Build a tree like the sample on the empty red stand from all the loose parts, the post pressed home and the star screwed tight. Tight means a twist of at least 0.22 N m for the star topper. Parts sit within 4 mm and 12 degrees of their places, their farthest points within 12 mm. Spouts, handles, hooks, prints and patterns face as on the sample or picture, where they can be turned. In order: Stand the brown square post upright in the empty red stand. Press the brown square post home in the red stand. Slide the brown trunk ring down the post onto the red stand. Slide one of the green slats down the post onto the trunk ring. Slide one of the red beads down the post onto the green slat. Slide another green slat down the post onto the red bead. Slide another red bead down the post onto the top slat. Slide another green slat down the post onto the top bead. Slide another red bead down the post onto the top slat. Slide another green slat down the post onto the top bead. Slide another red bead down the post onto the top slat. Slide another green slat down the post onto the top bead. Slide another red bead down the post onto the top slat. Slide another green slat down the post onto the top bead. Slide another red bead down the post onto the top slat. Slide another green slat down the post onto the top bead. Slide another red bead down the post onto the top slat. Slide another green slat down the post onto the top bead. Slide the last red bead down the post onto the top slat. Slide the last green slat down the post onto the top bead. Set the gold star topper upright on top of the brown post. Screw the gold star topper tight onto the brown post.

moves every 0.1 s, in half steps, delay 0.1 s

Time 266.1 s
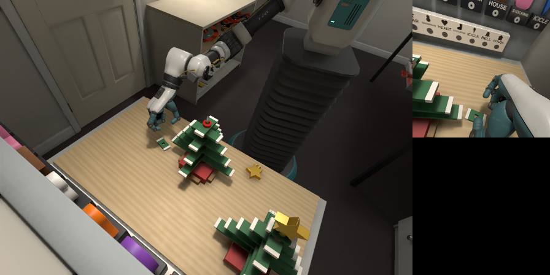C550 R476640370523594474423501437024t517520606i516574608m506543574r490540566l479539560e534602463

R479556516497494501500
R491534507497496501500
R499514504499498502500
hold
R504496501
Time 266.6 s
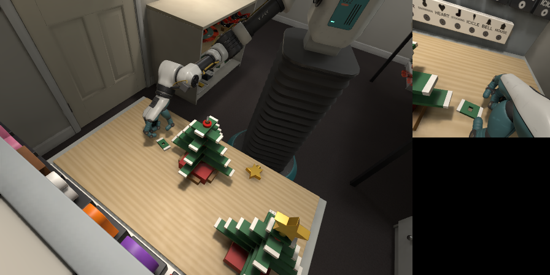C550 R473648372523594473425500434024t517520606i516574608m506543574r490540566l479539560e534602462

hold
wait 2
R507508492
R511524483
R513536477
R511540483
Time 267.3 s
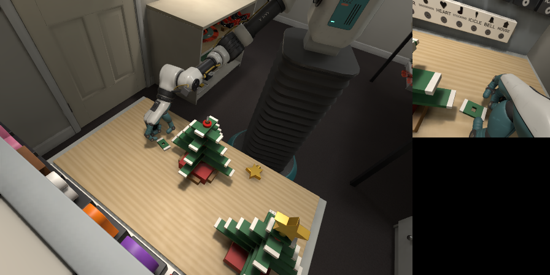C550 R474653369523594473425500434024t517520606i516574608m506543574r490540566l479539560e536603458

R508536490500500500500
R505526498
R502510501
hold
hold
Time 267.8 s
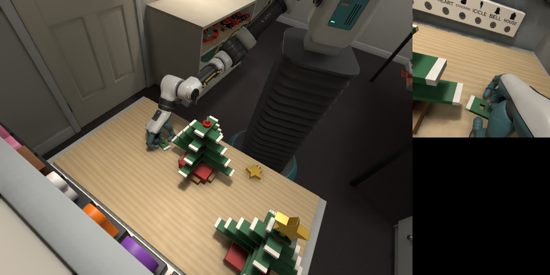C550 R475660367523594473425500434024t517520606i516574608m506543574r490540566l479539560e538604454

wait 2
Rt500504500i500495500
hold
Ri501495500
Rt501503500i501495500
Ri501495500
Rt500502500i500495500
